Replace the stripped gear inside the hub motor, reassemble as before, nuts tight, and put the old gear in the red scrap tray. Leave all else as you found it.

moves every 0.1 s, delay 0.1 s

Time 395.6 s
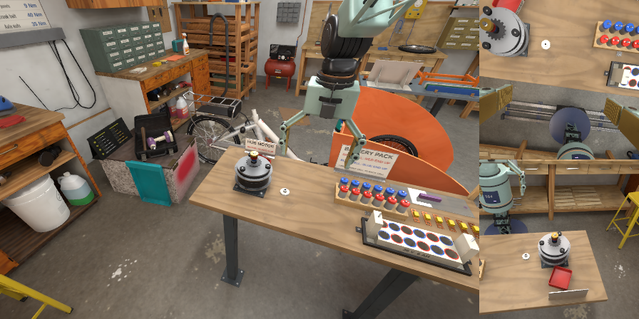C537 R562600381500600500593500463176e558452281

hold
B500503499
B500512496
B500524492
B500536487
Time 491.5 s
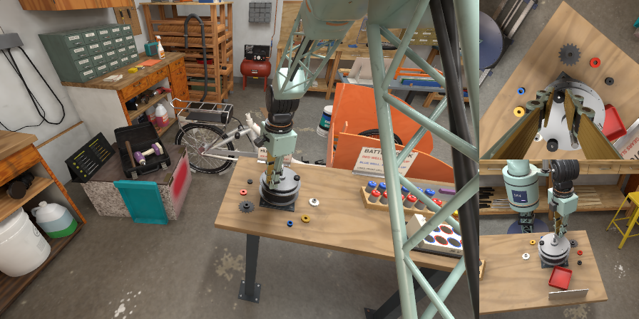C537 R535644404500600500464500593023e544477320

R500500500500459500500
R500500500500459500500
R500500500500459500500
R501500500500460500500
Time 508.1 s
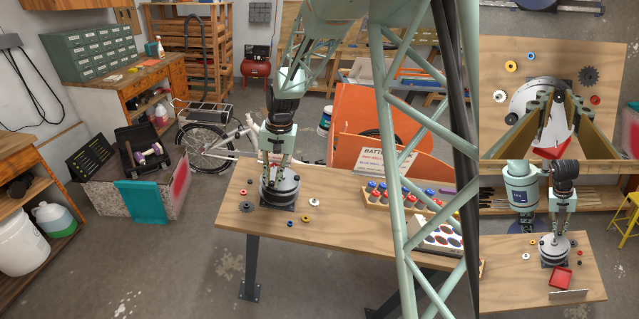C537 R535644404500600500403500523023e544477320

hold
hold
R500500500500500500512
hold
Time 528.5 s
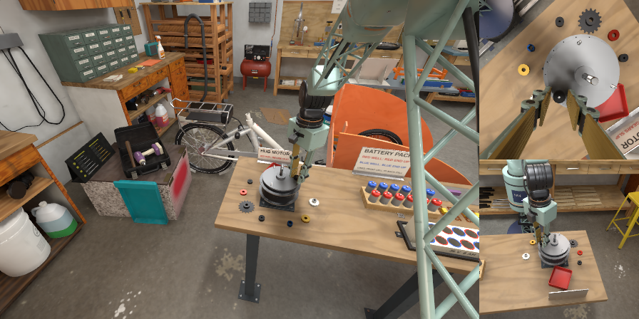C537 R563644412500600500458500591035e559480325

R500500500500540500500
R500500500500540500500
R500500500500540500500
R500500500500540500500
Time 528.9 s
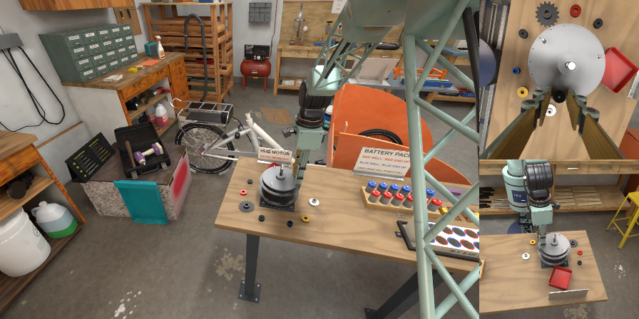C537 R563644412500600500517500598035e559480325

R500500500500540500500
R500500500500541500500
R500500500500541500500
R500500500500540500500
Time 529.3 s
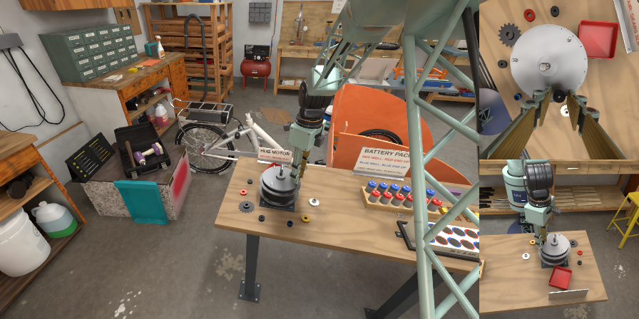C537 R563644412500600500571500570035e559480325

R500500500500540500500
R500500500500540500500
R500500500500540500500
R500500500500540500500
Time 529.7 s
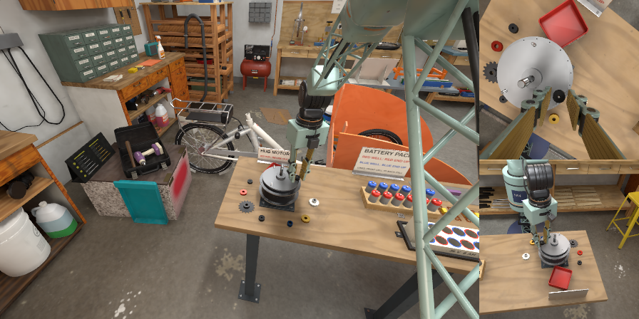C537 R563644412500600500599500517035e559480325

R500500500500541500500
R500500500500541500500
R500500500500540500500
R500500500500540500500
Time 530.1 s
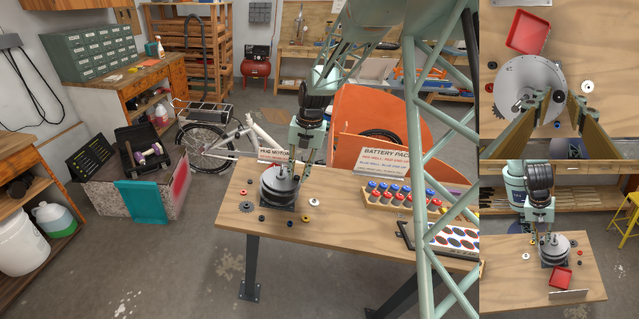C537 R563644412500600500590500457035e559480325

R500500500500540500500
R500500500500540500500
R500500500500540500500
R500500500500540500500
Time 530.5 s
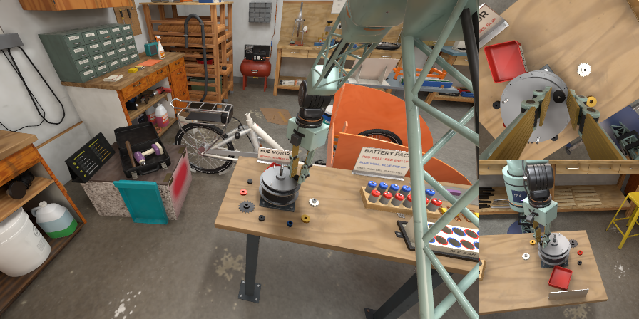C537 R563644412500600500549499413035e559480325

R500500500501541500500
R500500500501541500500
R500500499500540500500
R500500500500540501500
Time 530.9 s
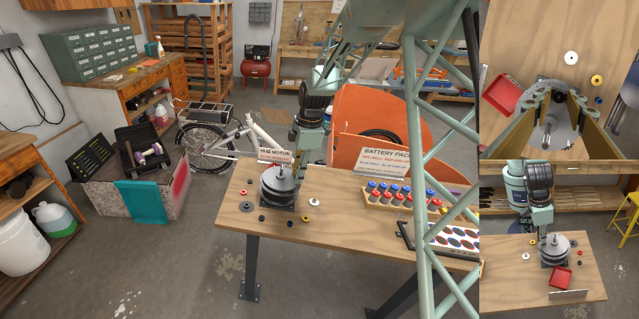C537 R563644412500600500490500400035e559480325

R500500500500537500500
R500500500500523500500
R499500501500508500500
R500500500
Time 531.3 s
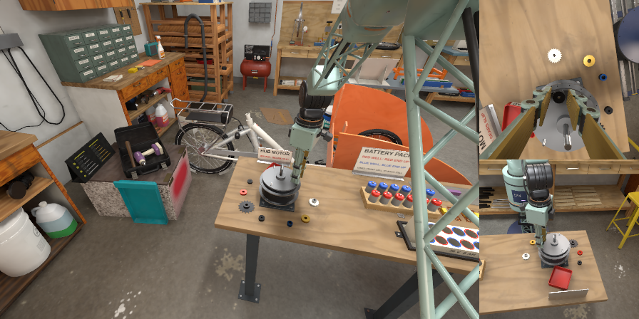C537 R563644412500600500444500417035e560480325

R500500500500500500465
hold
hold
hold
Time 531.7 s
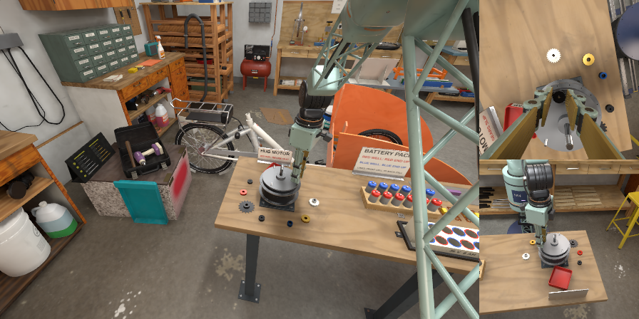C537 R563644412500600500442500418024e559480325

hold
hold
R500500500500497500500
R500500500500483500500
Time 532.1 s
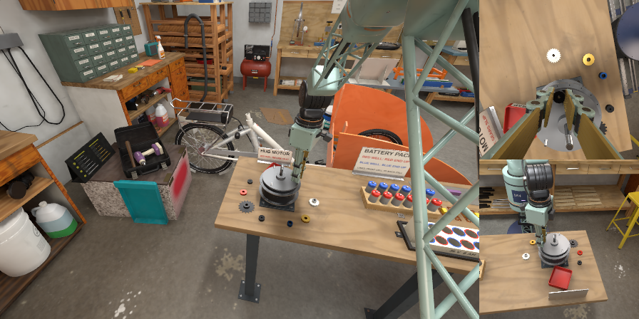C537 R563644412500600500442500418023e559480325

R500500500500467500500
R500500500500460500500
R500499500500460500500
R500499500500460500500
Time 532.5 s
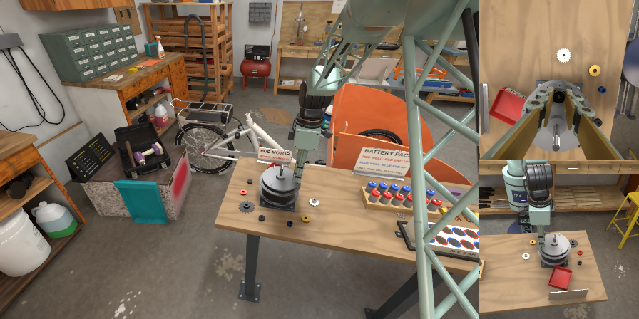C537 R563644412500600500480500402023e559480325

R500500500500459500500
R500500500500459500500
R500499500500460500500
R500499500500460500500
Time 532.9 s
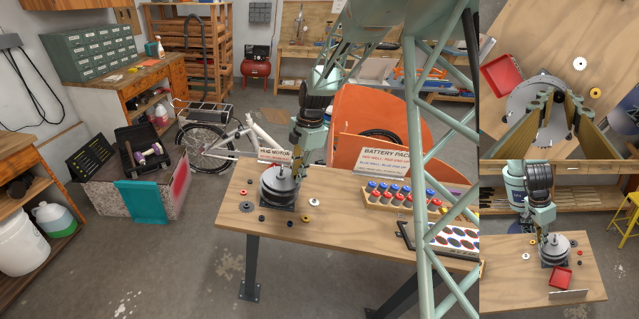C537 R563644412500600500540500408023e559480325

R500499500500460500500
R500499500500460500500
R500499500500459500500
R500499500500459500500
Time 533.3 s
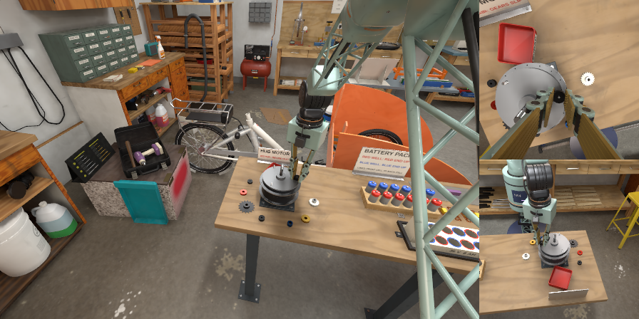C537 R563644412500600500585500447023e559480325

R500499500500460500500
R500499500500460500500
R500499500500459500500
R500499500500459500500
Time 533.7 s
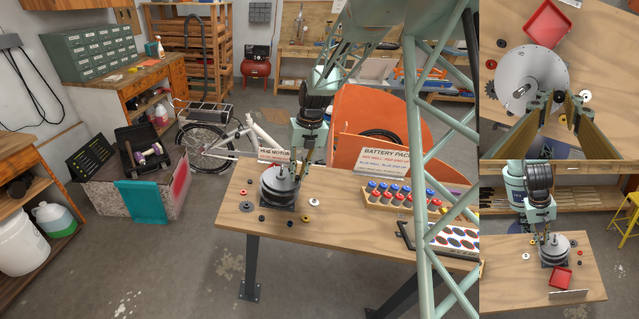C537 R563644412500600500600500505023e559480325

R500499500500460500500
R500499500500460500500
R500499500500459500500
R500499500500459500500
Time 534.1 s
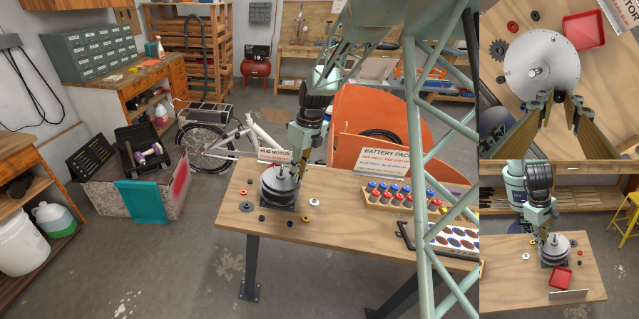C537 R563644412500600500579500562023e559480325

R500499500500460500500
R500499500500460500500
R500499500500459500500
R500499500500459500500
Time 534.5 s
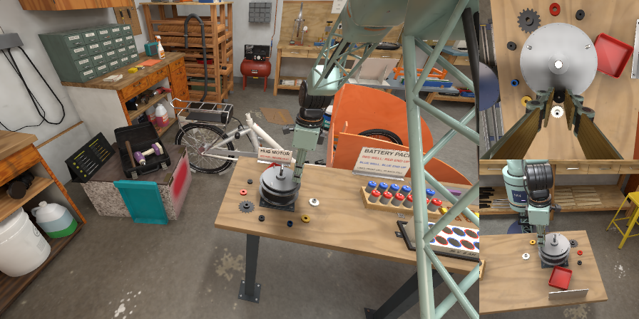C537 R563644412500600500529500596023e559480325

R500500500500460500500
R500499500500460500500
R500499500500460500500
R500499500500460500500
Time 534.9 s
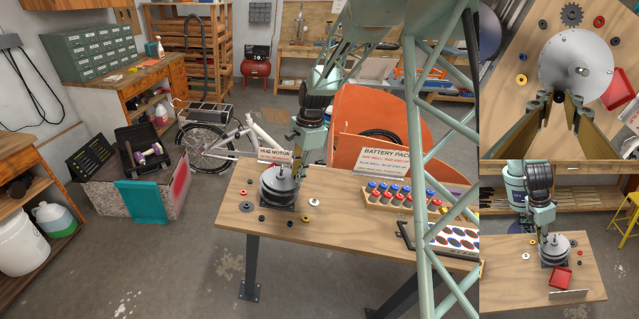C537 R563644412500600500461500592023e559480325

R500499500500459500500
R500500500500464500500
R500500500500480500500
hold
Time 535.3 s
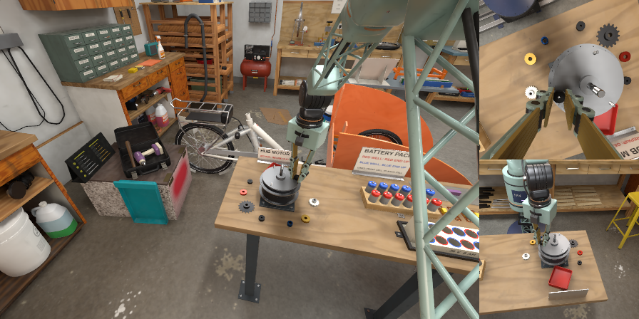C537 R563644412500600500421500562023e559480325

hold
R500500500500500500512
hold
hold
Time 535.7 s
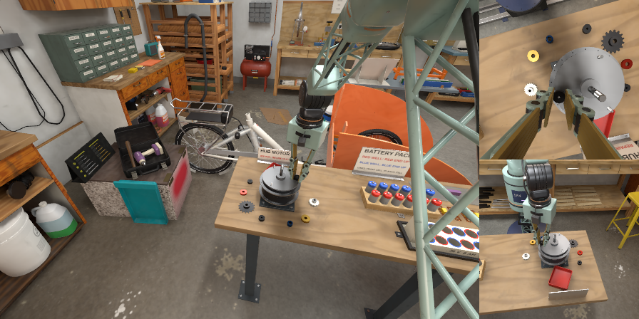C537 R563644412500600500418500557023e559480325

hold
hold
R500500500500512500500
R500500500500529500500
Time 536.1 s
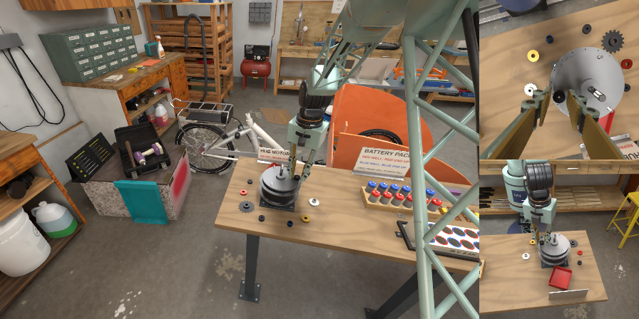C537 R563644412500600500418500557035e559480325

R500500500500539500500
R500500500500540500500
R500500500500540500500
R500500500500541500500
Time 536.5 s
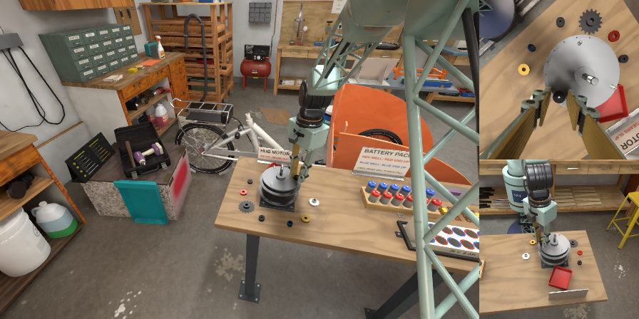C537 R563644412500600500456500590035e559480325

R500500500500541500500
R500500500500540500500
R500500500500540500500
R500500500500540500500
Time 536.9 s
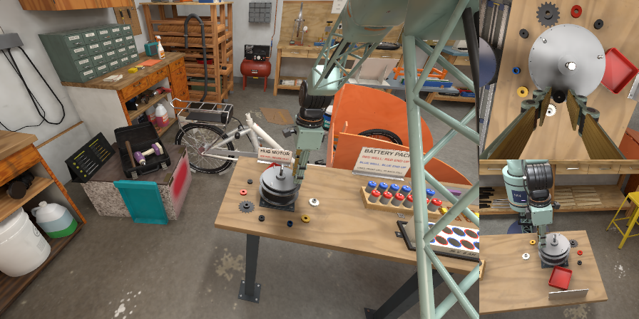C537 R563644412500600500516500599035e559480325

R500499500500540500500
R500499500500540500500
R500500500500540500500
R500501500500541500500
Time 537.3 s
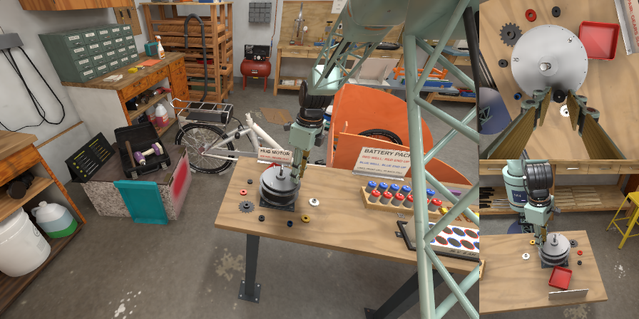C537 R563644412500600500575500566035e559480325

R500500500500541500500
R500500500500540500500
R500500500500540500500
R500500500500540500500
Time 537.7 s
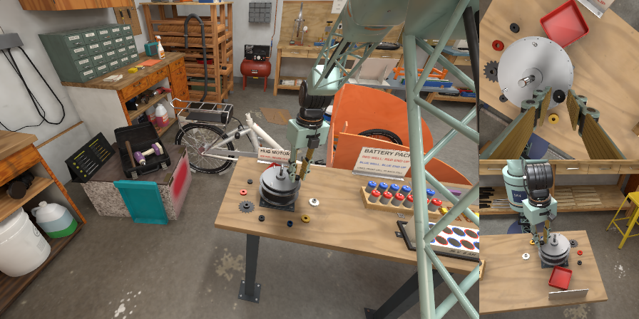C537 R563644412500600500598500518035e559480325

R500500500500540500500
R500500500500541500500
R500500500500540500500
R500500500500540500500
